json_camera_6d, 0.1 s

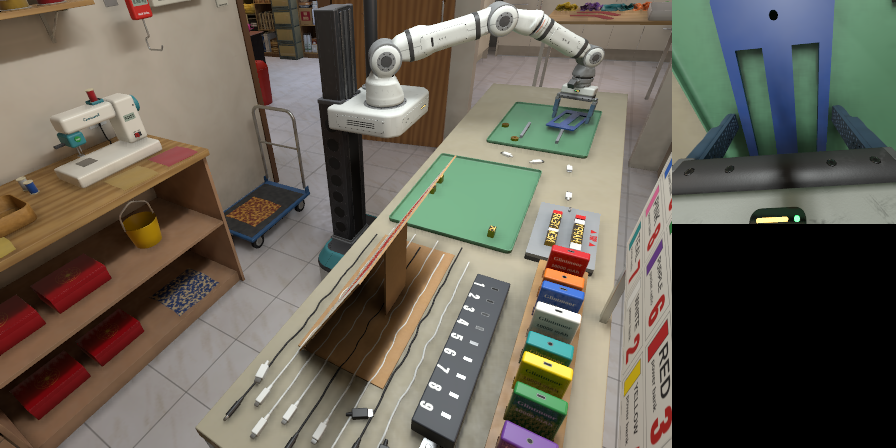R 922 -419 1473, 5 82 56, -71 -37 60, 110. Base. Camera 642, -9 -80 -59
{"arm": {"position": [0.922, -0.419, 1.473], "rotation": [-0.704, 0.429, -0.566, -0.709, -0.370, 0.601], "gripper": 0.110}, "base": [0.000, 0.000, 0.000]}

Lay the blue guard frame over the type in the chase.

{"arm": {"position": [0.922, -0.419, 1.473], "rotation": [-0.704, 0.422, -0.571, -0.709, -0.369, 0.602], "gripper": 0.092}, "base": [0.000, 0.000, 0.000]}
